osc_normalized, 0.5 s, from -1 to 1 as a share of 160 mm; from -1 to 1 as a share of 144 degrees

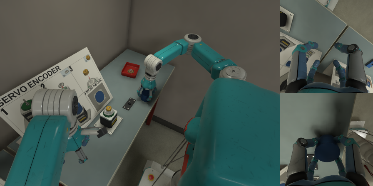R 403 -235 30, -1 1 -100, -70 72 2, 51, tips 0 -30 123, 33 0 123, 0 33 123, -31 0 122. L 459 254 172, 0 1 -100, -97 24 0, 60, tips 0 37 123, 37 0 123, 0 -36 123, -36 0 123. Base. Camera 250 383 644, 21 -69 -69, -90 -42 14

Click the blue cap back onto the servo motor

[0.028, 0.067, 0.491, 0.000, 0.000, 0.000, 0.44, 0.000, -0.030, 0.035, 0.027, 0.000, 0.045, 0.000, 0.028, 0.054, -0.029, 0.000, 0.059, 0.000, 0.000, 0.000, 0.000, 0.000, 0.000, 0.05, 0.000, 0.000, 0.000, 0.000, 0.000, 0.000, 0.000, 0.000, 0.000, 0.000, 0.000, 0.000, 0.000, 0.000, 0.000]
